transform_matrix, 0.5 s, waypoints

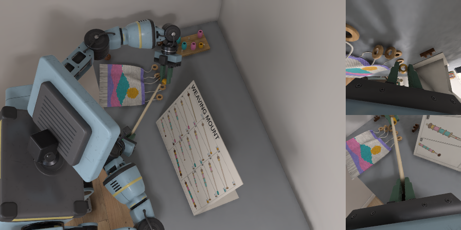R 387 169 47, 44 56 -70, 79 -61 1, 9. L 569 399 53, -21 -66 -72, 72 -60 34, 23. Base. Camera 407 -418 1440, 11 42 -90, 98 -18 3
right matrix: 0.422 0.793 0.440 0.387 0.556 -0.610 0.565 0.169 0.716 0.006 -0.698 0.047; gripper: 0.009
left matrix: 0.660 0.721 -0.212 0.569 0.449 -0.605 -0.658 0.399 -0.602 0.339 -0.723 0.053; gripper: 0.023
base: 0.000 0.000 0.000

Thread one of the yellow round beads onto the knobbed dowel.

right matrix: 0.421 0.793 0.441 0.387 0.556 -0.610 0.565 0.169 0.717 0.007 -0.697 0.047; gripper: 0.000
left matrix: 0.655 0.725 -0.213 0.566 0.449 -0.600 -0.662 0.397 -0.608 0.338 -0.719 0.058; gripper: 0.001
